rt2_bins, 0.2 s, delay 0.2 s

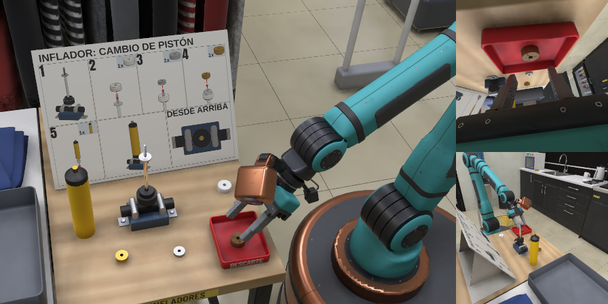R 481 196 837, 63 28 -73, -41 91 0, 52. Camera 588 946 1742, -7 -73 -69, -100 3 6

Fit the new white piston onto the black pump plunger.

0 130 90 130 129 128 106 133
